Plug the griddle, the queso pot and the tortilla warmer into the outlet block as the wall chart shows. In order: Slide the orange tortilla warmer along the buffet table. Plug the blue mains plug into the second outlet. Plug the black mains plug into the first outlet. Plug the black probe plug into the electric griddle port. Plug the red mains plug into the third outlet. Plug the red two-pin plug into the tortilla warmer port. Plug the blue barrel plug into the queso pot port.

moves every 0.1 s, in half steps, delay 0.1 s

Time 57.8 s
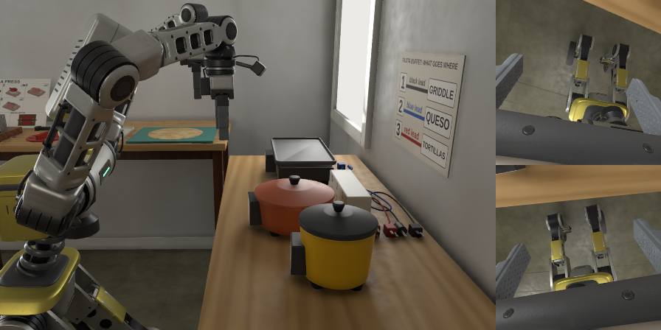C517 R483551471500600500513500401110e440513415 L461539542500600500513500401110e406516576

hold
R500496500 L500496500
R500484500e500484500 L500484500e500484500
R500468500e500466500 L500468500e500466500
R500454500e500456500 L500454500e499456498
R500446500e499456503 L500446500e502454495
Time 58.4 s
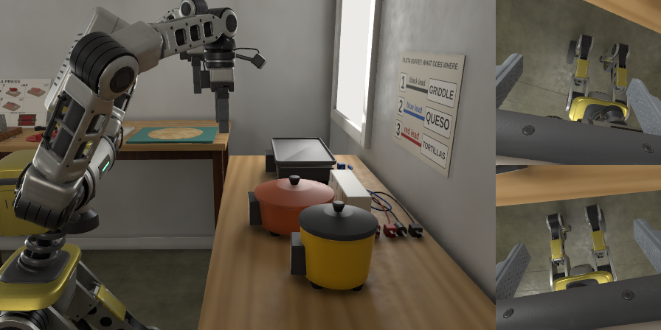C517 R483544471500600500513500401110e440507416 L461532542500600500513500401110e406510576

R500452500e501458502 L500452500e501456497
R500456500e500458500 L500458500e500458500
R500460500e500458500 L500458500e500458500
R500460500e500458500 L500458500e500458500
R500460500e500458500 L500460500e500458500
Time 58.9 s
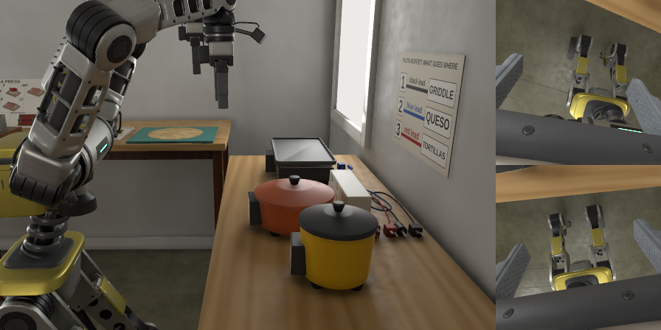C517 R483532471500600500513500401110e440496416 L461520542500600500513500401110e407499575

R500460500e500458500 L500462500e499460503
R500470500e500460496 L500470500e499462507
R500486500e500474496 L500486500e499476507
hold
R500500500
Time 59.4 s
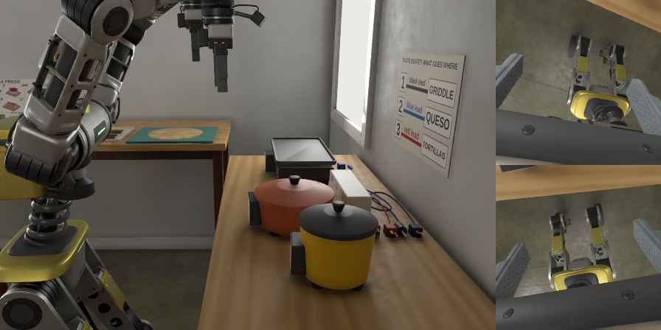C517 R483526471500600500513500401110e440488415 L461514542500600500513500401110e406491577

hold
hold
R508510507499502498494 L500498500
R519528515496504497500
R535556527495508494500
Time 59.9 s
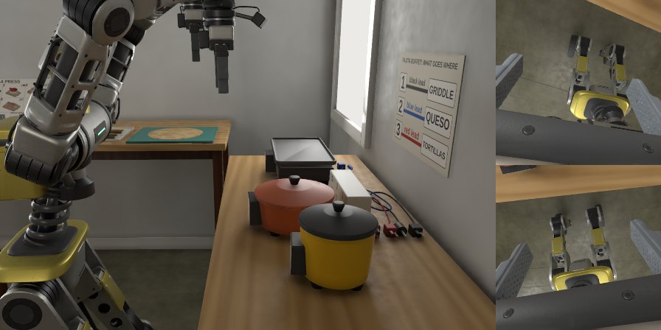C517 R485528472501600499512499401104e441489417 L461514542500600500513500401110e406491576

R548578539493510490500
R551592546493510490500
R548600552495508489500
R541604553497506488500
R533604555497504488500
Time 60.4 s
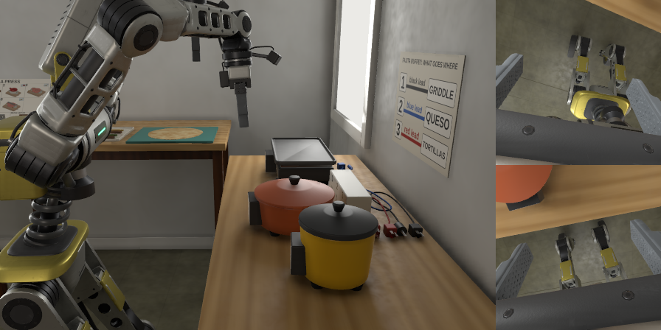C517 R497553485510599493503493400104e451495429 L461514542500600500513500401110e406491576

R526606558499502489500
R519606562503500488500
R508606563505498488500
R499604563507496492500
R490600563509496496500e526548541
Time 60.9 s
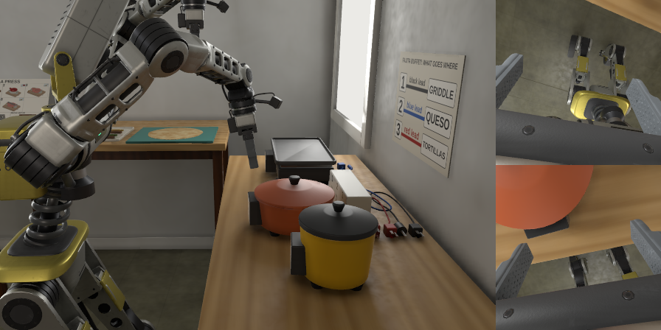C517 R501582501519598495503494400104e459506443 L461514542500600500513500401110e406491576

R485590561509494496500e524548535
R484566545507494497500e520540523
R487540528e516532510
R494518514
R498504505503500501500
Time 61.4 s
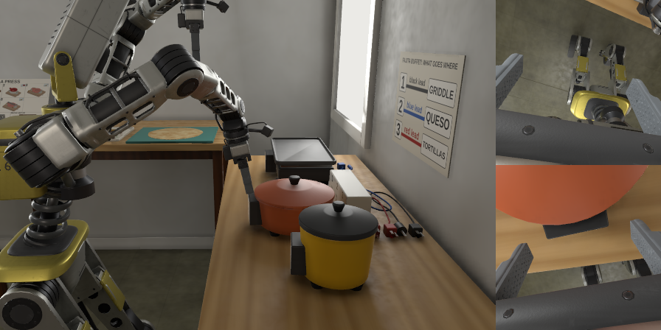C517 R497597512521598500506499400104e463516449 L461514542500600500513500401110e406491576

R502498499
R501500497
hold
hold
R502508499
R504520500499500498500
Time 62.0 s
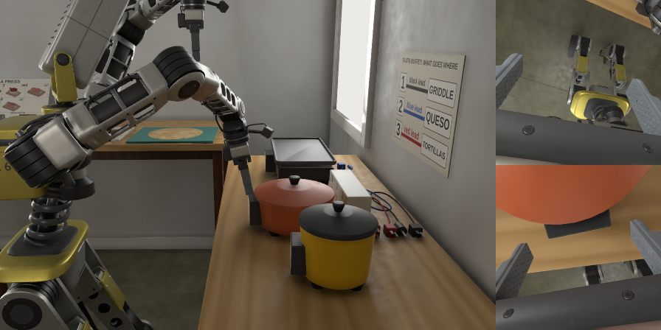C517 R498597512520598501506500400104e464516448 L461514542500600500513500401110e406491576

R509536500e512526505
R512548501e521542501
R512550501e519542502
R510544502e516538501
R507532501e513530498
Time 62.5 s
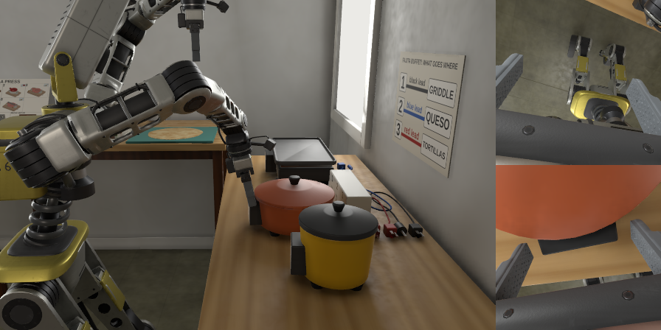C517 R500608512521598501506499400104e468525449 L461514542500600500513500401110e406491576

R504522500e510522497
hold
hold
hold
R500500500
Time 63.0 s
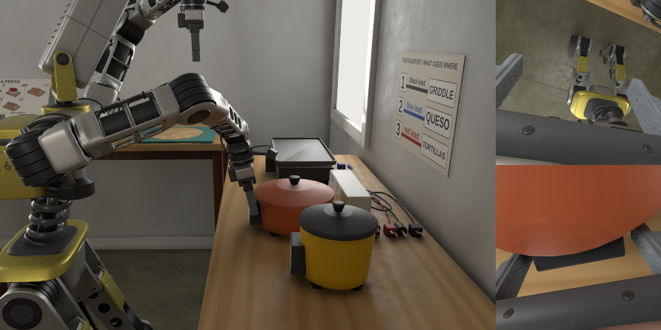C517 R501612512521598501506500400104e469528449 L461514542500600500513500401110e406491576

R500500500500500500464
hold
R500500500
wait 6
R497500499
R492500497500502500500
R481500494500504500500
